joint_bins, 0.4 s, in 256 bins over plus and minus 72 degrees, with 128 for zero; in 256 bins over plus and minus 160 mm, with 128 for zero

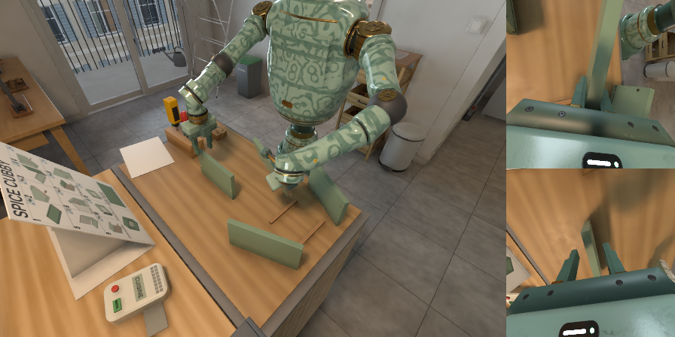R joints 69 -4 -53 48 86 -121 -8, 574 -32 152, 0 -1 -100, -100 0 0, 44. L joints 80 42 -98 67 150 -100 125, 459 252 113, -41 -41 -81, -90 30 30, 16. Torso joints 381. Base. Camera 922 603 704, -50 -53 -68, -73 69 -1

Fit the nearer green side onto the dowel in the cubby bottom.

124 125 126 113 115 150 110 103 128 128 128 128 128 128 128 0 128 128 128 128
